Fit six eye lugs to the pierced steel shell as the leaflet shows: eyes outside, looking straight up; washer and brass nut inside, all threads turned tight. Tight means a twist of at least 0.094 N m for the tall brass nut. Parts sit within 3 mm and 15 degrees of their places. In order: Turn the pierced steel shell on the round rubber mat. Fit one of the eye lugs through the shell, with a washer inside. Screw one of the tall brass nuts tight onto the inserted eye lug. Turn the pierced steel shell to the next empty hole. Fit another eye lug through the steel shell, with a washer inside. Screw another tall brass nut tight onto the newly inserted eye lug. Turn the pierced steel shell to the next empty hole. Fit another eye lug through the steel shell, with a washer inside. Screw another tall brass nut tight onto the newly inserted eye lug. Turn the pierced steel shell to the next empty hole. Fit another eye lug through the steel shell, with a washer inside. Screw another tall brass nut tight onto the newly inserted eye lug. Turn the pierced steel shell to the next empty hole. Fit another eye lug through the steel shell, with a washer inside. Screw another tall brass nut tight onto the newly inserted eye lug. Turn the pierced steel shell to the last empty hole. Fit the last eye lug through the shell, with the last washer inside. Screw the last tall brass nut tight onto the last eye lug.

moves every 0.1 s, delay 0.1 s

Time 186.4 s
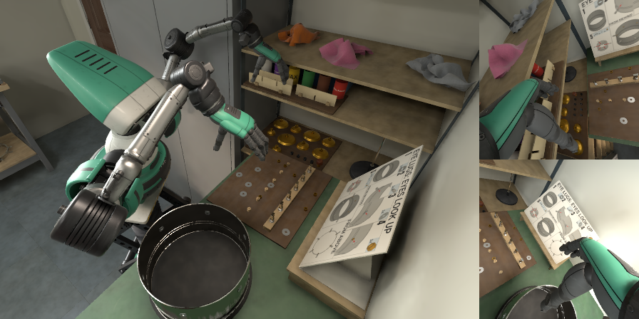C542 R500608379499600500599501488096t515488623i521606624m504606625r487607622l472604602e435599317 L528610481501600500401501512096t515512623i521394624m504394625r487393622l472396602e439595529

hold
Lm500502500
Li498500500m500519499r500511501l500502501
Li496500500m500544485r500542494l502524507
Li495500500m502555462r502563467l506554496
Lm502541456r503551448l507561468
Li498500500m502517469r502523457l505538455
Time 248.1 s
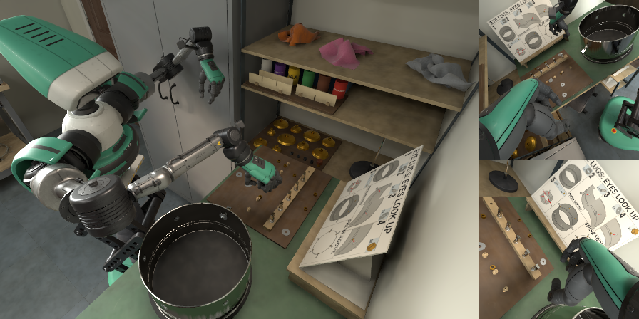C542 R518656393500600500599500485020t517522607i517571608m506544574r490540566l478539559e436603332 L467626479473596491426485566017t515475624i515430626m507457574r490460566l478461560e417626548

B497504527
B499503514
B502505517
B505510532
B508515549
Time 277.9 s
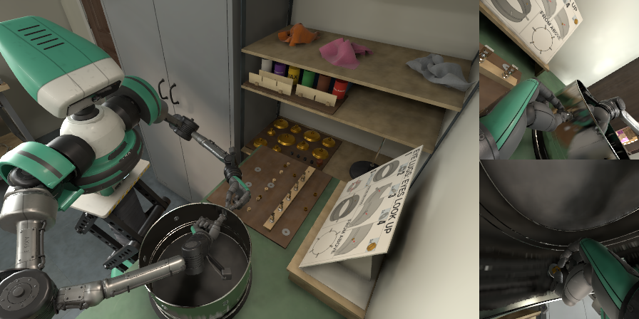C542 R485679377545500589457587522002t518534606i519558608m507545563r490543556l478542551e397637298 L494679387454500411411493546000t516461624i516446625m507455562r490457556l478458551e438682504

R500500500492500485500t500497500i500503500 L499500500517501532500
R500501500491500483500t500496500i499507499m500500502r500499501l500499501 L499501500521500538500e537449513
R500501500490500481500t500498500m500499506r500497503 L499501501523500542500
R499500500490500480500i499503500m500498507r500498506l500499503e490494496 L500500501524500544500
R499500500489500479500m500499507l501498506 L500500500525500544500
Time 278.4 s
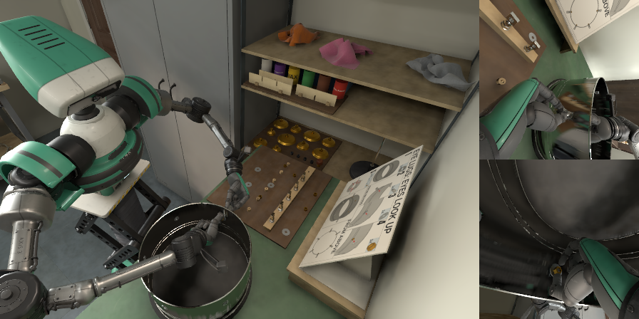C542 R485679377545500589482598509010t518530606i518565608m507544565r490541557l478541552e392636296 L493679387454499411433435535000t515461624i516446625m507455562r490457556l478458551e455661511

R500500500489500479500m500500506r500500503 L500499500525501545500
R500501500489500479500r500500502l500500503 L500499500525501545500
R501501500489501479500r500500502l500500502 L500499500524501545500e522489466
R501501500489501480500r500500502 L499499500524501545500
R500500500490500481500r500500502 L499498499522501542500
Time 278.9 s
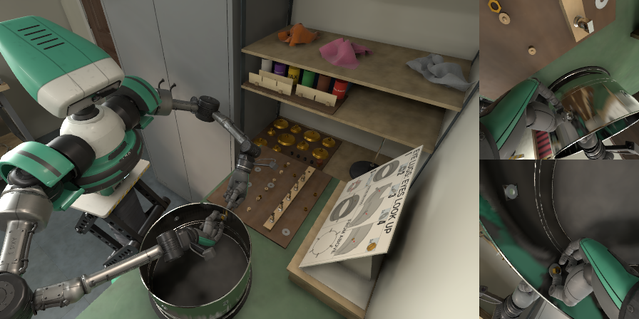C542 R485680378545500589520597490010t518530606i518565608m507543574r490540563l478540558e388634295 L494679387455500411505400498000t515461624i516446625m507455562r490457556l478458551e466653499

R500500500491500483500r500500502l501500501 L499499499520501538500
R500499500493500486500 L499499499515501529500
R500500500495500490500e497501499 L499499499510501521500
R499500500497500495500 L499499499505500511500
L499499499502500504500
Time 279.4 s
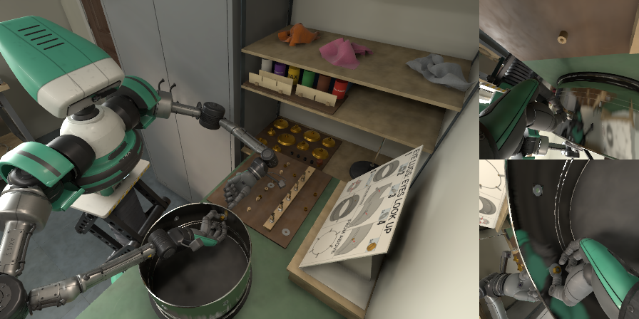C542 R485680378545500589546586477010t518530606i518565608m507543574r490540566l479539560e386634294 L493679387454500411559425469000t515461624i516446625m507455562r490457556l478458551e472652483

hold
hold
R500500500502500503500t500502500i500497500 L500500500499500499500
R500499500503500507500t500505500i501495500
R500499500504500508500i501495500 L500500500499500498500
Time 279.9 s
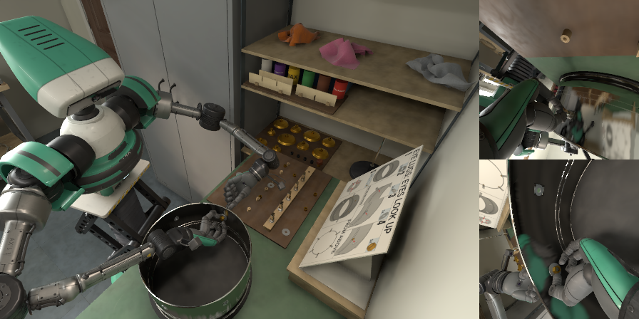C542 R485680378545500589546586477009t518530606i518565608m507543574r490540566l479539560e386634294 L493679387454500411561428468000t515461624i516446625m507455562r490457556l478458551e472652481

R500499500504500507500i501495500 L500499500498500498500
R500500501503500505500i500495500 L500499500498500497500
R500499501501500503500t500496500i500495500 L500500500498500497500
R500500500502500505500t500499499i500498499 L500500500496500493500
R500499500504500508500t501503498i501497497m500500498r500500498l500500498 L500500500493500487500
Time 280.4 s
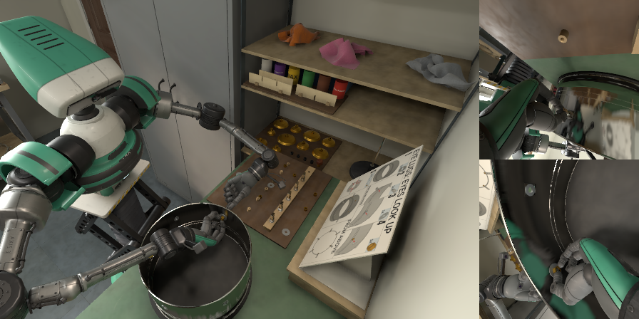C542 R485680377546500589536591481002t518533607i518557609m507543574r490540566l479539560e387632294 L493679387454500411558424470000t515461624i516446625m507455562r490457556l478458551e472652483

R499499501507500513500t500507497i501494496m500500497r500500497 L499499500489500479500
R499499501509500517500i501495497m500500497l500500497 L499499500485499473500e493499528
R499499501511500520500t500507497i501492496m500500497r500500497 L500499500482499468500
R500499501512500523500m500500497r500500497l501501498e511499503 L500500500481500464500
R500499501512500524500i502491495m500500497l501501498 L500500500480500462500
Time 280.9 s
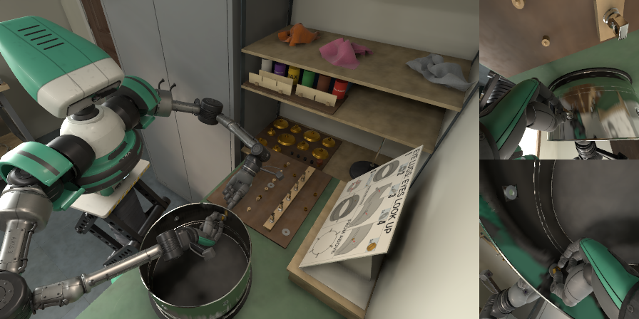C542 R485679377546500589512599494002t518534606i518558608m507544570r490540563l479539557e389633295 L493679387454499411523403489000t516461624i516446625m507455562r490457556l478458551e469652494

R500498501512500524500m500500497r500500497l501501498 L500499500479500462500
R500499501513500524500 L499499499479499463500
R500499501513500523500m500500497r500501497l500500498 L499499499480499463500
R500499501513500523500 L499499499480499463500
R500499501512499524500m500501497l500500498 L499499499479500463500e481516514
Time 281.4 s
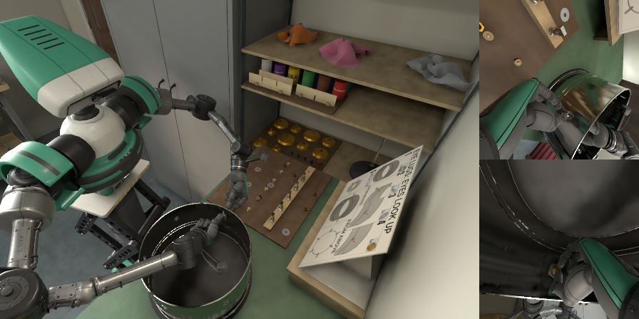C542 R485679378546500589470594516001t518534606i519558608m507544566r490540559l479541554e395634297 L494679387454500411457413522000t516461624i516446625m507455562r490457556l478458551e459657508

R500500501512499524500 L499499499479500463500
R501500501512500524500r500501499l500501498 L499499499479500463500
R500500501511500522500 L499499499480499465500
R500499502510500519500e509515508 L500500499482499469500
R500500501508500515500r499501499 L500500500486499476500
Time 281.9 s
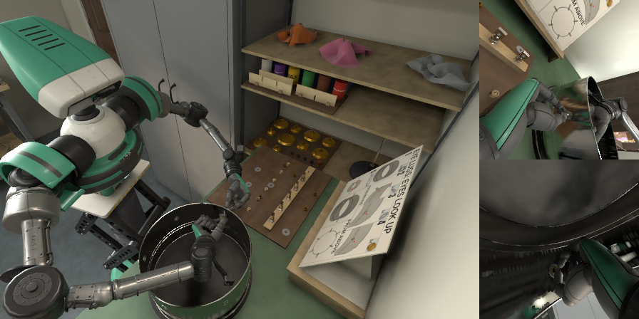C542 R485678377545500589435568533002t518534605i519558608m507545563r490542557l478541551e402637301 L494679387453501412416470544000t516461624i516447625m507455562r490457556l478458551e447670510

R500500501506500511500 L500500500489499483500
R500500501503500506500
L500500500497500498500
hold
L500500500500500500500
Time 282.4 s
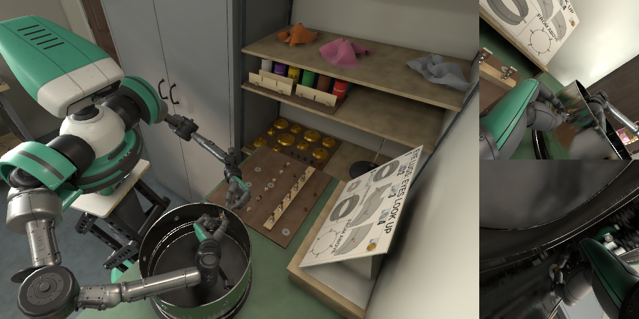C542 R485678378545500589425553539002t518534605i519558608m507545563r490542556l478542551e404641303 L494679387454500411411500546000t516461624i516446625m507455562r490457556l478458551e437683503

hold
hold
R499500501t500504499i501493496r500501500 L500500500500500502500
R499500500499500499500t500501500i500498499r500501500 L500500500502500504500
R499500500497500495500t500499500i500501500r500499500 L499500499505500509500
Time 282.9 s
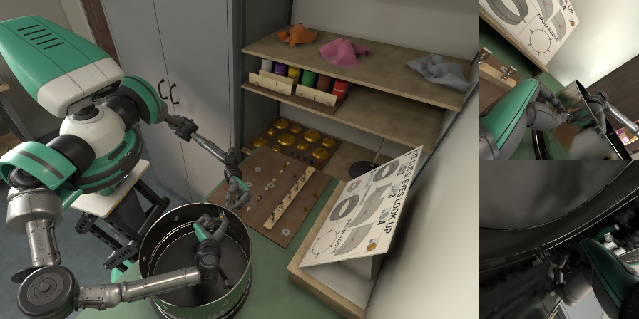C542 R485678378545500589425553539002t518534606i519558608m507545563r490542556l478542551e404641303 L494679387454500411411499546000t516461624i516447625m507455562r490457556l478458551e437683503

R499500500495500491500t500499500i500502500r500499500 L499499499508500514500
R499500500492500485500t500498500i500503500 L498500499512501523500
R500500500490500480500t500497501i500503500 L498500500517501532500
R500500500488500477500t499494501i499506500m500500502r500500501l500499501 L499500500521500538500
R500500500487500475500t499494501m500499506r500498503 L500500500523500542500
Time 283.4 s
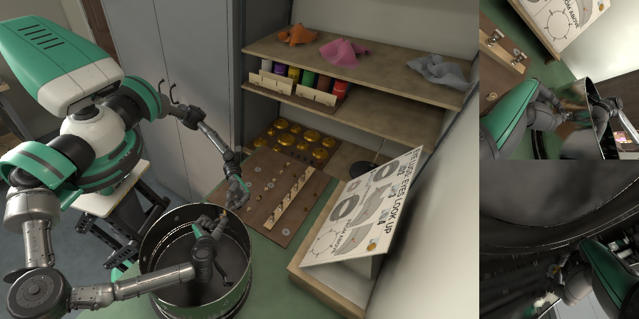C542 R485678378545500589438571532005t518532606i519560608m507545563r490542556l478542551e400640300 L493679387453499412418463544000t515461624i516447625m507455562r490457556l478458551e449669510

R500500499486500474500t500498500m500498507r500499506l500498505 L500501501525500544500
R500500499486500473500t500501500m499499507l501499504 L500501501526500545500t503487495
R500500500486500473500i500500499m499500505r500500503l501498504 L500500500525500545500e525483476
R500501500486500473500r500500502l501500504 L500499500525501545500
R500501500485500473500m500501502r500500502l500500504 L500498500524501545500
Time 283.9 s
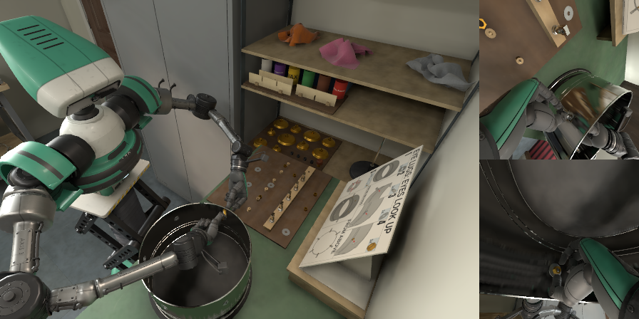C542 R485679378545500589479597511011t517528607i518565608m506543572r490541562l479539556e393638297 L494679387455500411474405514000t515461624i516447625m507455562r490457556l478458551e462654505

R500501500485500473500r500500502 L499498500524501546500
R500501500486501473500r500500502 L499499499524501546500
R500501500486501474500r500500502 L499499499524501545500
R501500500487500475500e493496498 L500498499522501542500
R501500500488500477500 L500499499519500538500
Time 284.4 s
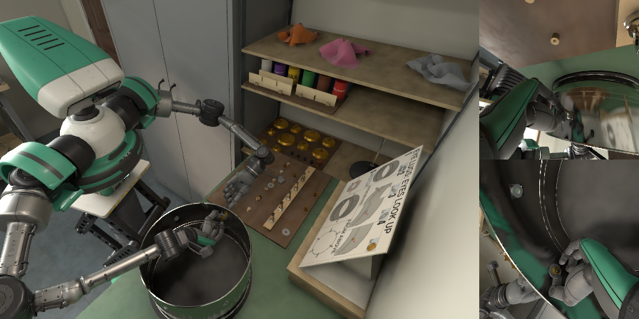C542 R485680378546500589527595486011t517529607i518565607m506544574r490540565l478539560e386637295 L493679387455501411551418473000t516461624i516447625m507455562r490457556l478458551e471651486

R500500500491500482500 L499499499515500530500
R499501500494500488500 L499500499510500521500
R500500500496500494500 L500499500505500511500
hold
L499499500500500501500
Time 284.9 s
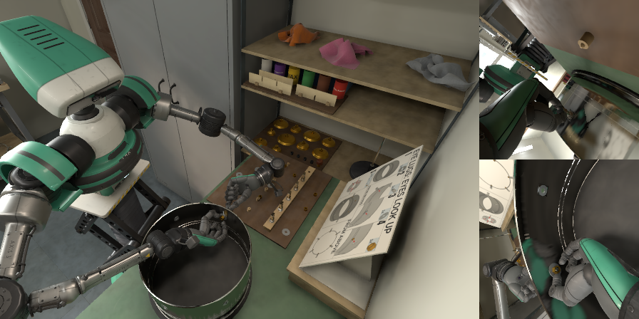C542 R485680378545500589552581474011t517529607i518565607m506544574r490540566l478539560e384638295 L493679387454500411581459458000t516461624i516447625m507455562r490457556l478458551e473652472

R500500500
hold
Rt500502499i500498500
R500499500501500501500t500505499i500495500 L500500499499500499500
R500499500502500503500t500505500 L500500499499500498500
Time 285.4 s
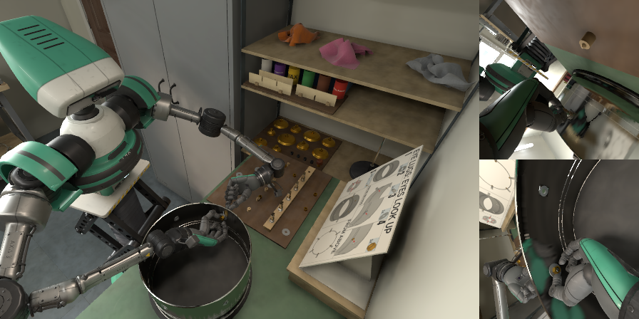C542 R485680378545500589552581473009t517530606i518564608m506544574r490540566l478539560e384638295 L493679387454500411581459458000t516461624i516447625m507455562r490457556l478458551e473652471

R500499500503500505500i500495500 L500500500499500497500
R500499500503500505500i501495500 L500499500498500497500
R500499500502500504500t500501500i501495500 L500499500498500497500
R500500500501500503500t500497500i500499500 L500500500498500497500
R500499501502500505500t500501498i500498498l501500499 L500500500496500493500
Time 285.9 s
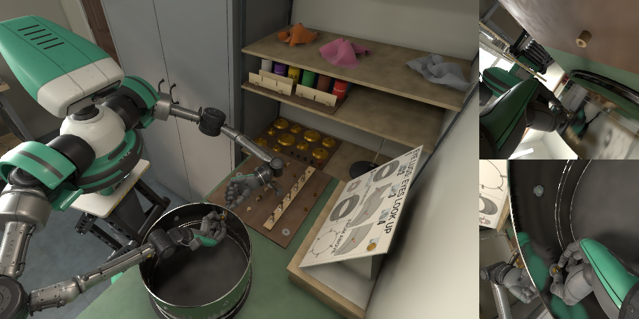C542 R485680377545500589546586477002t517534607i519558608m506544574r490540566l478539560e385636294 L493679387454500411579454459000t516461624i516447625m507455562r490457556l478458551e473652472

R500499501504500507500t501504497i501496497m500500497r500500497l501500497 L500500500493500488500e501495514
R499499501506500512500t501507496i501494496e505493500 L500499500489500480500
R499499500508500516500t501506498m500500497r500500497 L500499501486500473500
R500499500510500519500t500506498i501492496m500500497r500500497l501500498 L500500501482499467500
R500499501512500521500m500500497l501500498 L500500500480499463500
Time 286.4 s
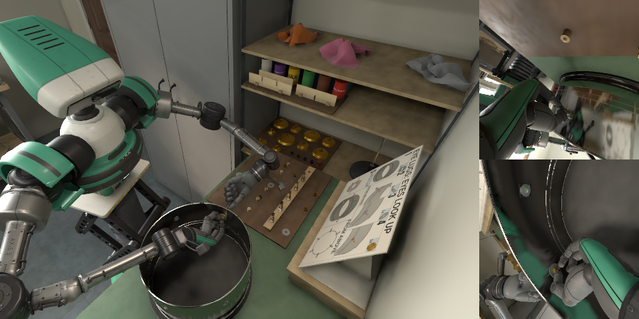C542 R485679378546500589527595486002t518534606i518558607m506544571r490540563l479539557e387634295 L493679387454500411558425470000t516461624i516447625m507455562r490457556l478458551e473650481

R500499501512500522500t501507497m500500497r500500497l500500498 L500499500479500461500
R500499501512500523500m500500497r500500497l500500498 L500499500479500462500
R500499501512500523500 L500500500479500462500t500488495
R500498501512500523500i502492496m500500497r500501497l500501498 L500500499479499462500e484504531
R500498501512500523500 L500499499479499462500
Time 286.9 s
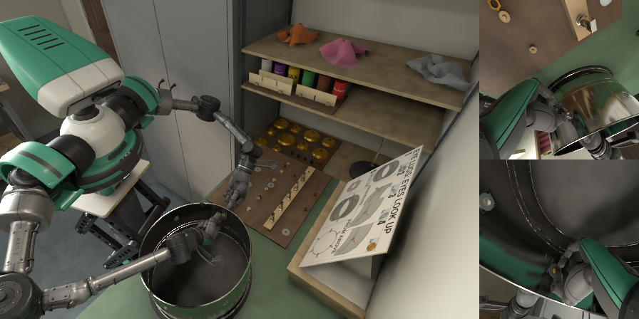C542 R485679378546500589488599507002t518534606i518558608m506544566r490540559l479539553e391636296 L494679387454500411494400504000t516461624i516447625m507455562r490457556l478458551e466653499

R500499501512500523500 L499499500479499462500
R500499501512500522500m500501498r500501499l500501499e515502506 L499499500479499462500
R500499500512500522500 L499499499479499462500
R501499500511500522500 L499499499479500462500
R500499501511499523500t500506498i501491495r499501499l500501499 L499498499478500462500
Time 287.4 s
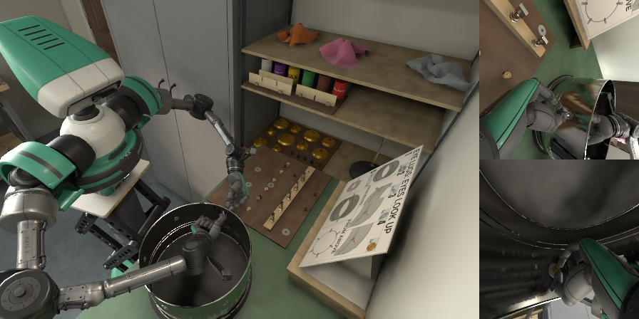C542 R485678378546500589450583526002t518535605i519558608m506545563r490542557l478541552e397637298 L494679387454500411433435535000t516461624i516447625m507455562r490457556l478458551e457658511

R500499501511500521500 L500499499480499464500
R500499501510500519500 L500500499482499468500
R500499501508500515500 L500500499485499475500
R500500501506500511500e505509505 L500500500488499482500
R500500501503500506500 L500500500493500490500
